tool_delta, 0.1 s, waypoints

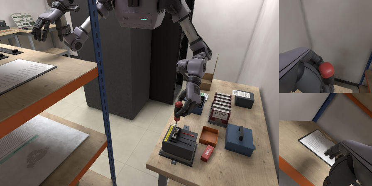R -407 212 833, -11 97 -23, -33 -26 -91, 96, tips 15 -12 123, 26 105 124, 5 106 125, -16 106 122, -40 102 103. L 178 480 636, -49 87 -10, -16 2 99, 24, tips 16 -26 124, 22 -66 125, 5 -65 125, -12 -43 56, -28 -40 51. Base. Camera 755, 0 52 85, 100 0 0

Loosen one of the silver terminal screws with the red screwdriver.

R499500500501500500500 L498502502528499452486t504462484i498520493m500518492r500500500l500500500 B500499500
